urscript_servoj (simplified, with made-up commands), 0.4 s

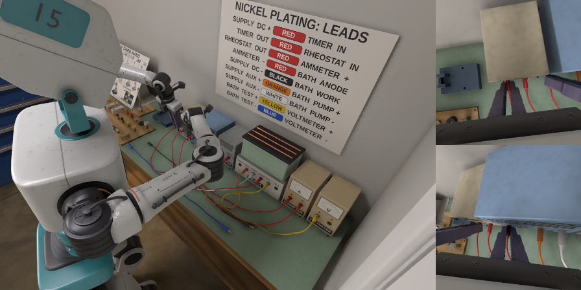R joints 90 -10 -98 65 -92 47 -114, 503 261 64, 22 56 -80, 26 -82 -50, 11. L joints 112 70 -115 114 -100 75 -118, 470 365 67, 27 9 -96, 31 -95 0, 11. Torso joints 338. Base. Camera 99 -598 778, 42 66 -63, 87 -49 7
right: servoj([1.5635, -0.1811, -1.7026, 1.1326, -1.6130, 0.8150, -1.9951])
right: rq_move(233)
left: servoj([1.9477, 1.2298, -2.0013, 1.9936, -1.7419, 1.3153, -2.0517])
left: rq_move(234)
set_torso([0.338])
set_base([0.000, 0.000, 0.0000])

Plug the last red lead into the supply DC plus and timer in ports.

right: servoj([1.5647, -0.1817, -1.7026, 1.1334, -1.6124, 0.8162, -1.9937])
right: rq_move(204)
left: servoj([1.9476, 1.2298, -2.0000, 1.9966, -1.7426, 1.3161, -2.0486])
left: rq_move(204)
set_base([0.000, 0.000, 0.0001])
